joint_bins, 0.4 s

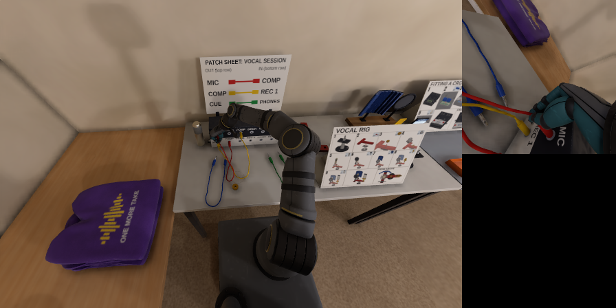R joints 22 56 52 75 -13 48 -78, 565 175 107, 17 -7 -98, 0 100 -7, 0, tips 13 33 105, 18 41 105, 3 42 105. Torso joints 575. Base. Head -5 52. Camera 13 153 700, 61 -5 -79, -9 -100 0

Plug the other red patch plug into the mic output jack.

127 129 128 125 128 130 128 0 127 124 132 129 131 131 128 131 130 128 128 128 128 128 128
